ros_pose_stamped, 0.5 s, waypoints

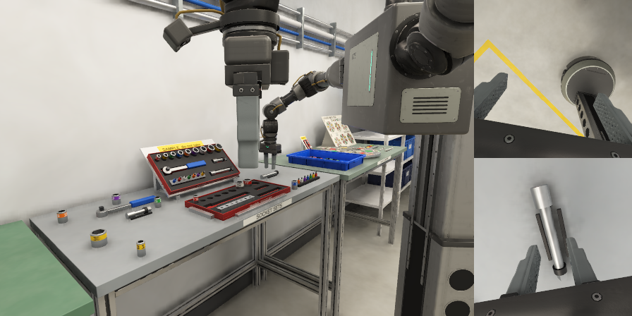R 360 -645 935, 0 0 -100, 79 -61 0, 34. L 411 469 1202, 0 0 -100, 0 -100 0, 110. Base. Camera 395 821 1255, 9 -98 -18, -100 -9 -2
right_pose: {position: {x: 0.3597, y: -0.6445, z: 0.9351}, orientation: {x: 0.896, y: 0.443, z: 0.000, w: 0.000}}
right_gripper: {position: 0.0342}
left_pose: {position: {x: 0.4110, y: 0.4692, z: 1.2021}, orientation: {x: -1.000, y: 0.000, z: 0.000, w: 0.000}}
left_gripper: {position: 0.1100}
base: {forward: 0.0000, left: 0.0000, turn_left: 0.000}

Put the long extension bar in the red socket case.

right_pose: {position: {x: 0.3592, y: -0.6441, z: 0.9000}, orientation: {x: 0.896, y: 0.443, z: 0.000, w: 0.000}}
left_pose: {position: {x: 0.4113, y: 0.4692, z: 1.2020}, orientation: {x: -1.000, y: 0.000, z: 0.001, w: 0.000}}
base: {forward: 0.0001, left: 0.0000, turn_left: 0.000}
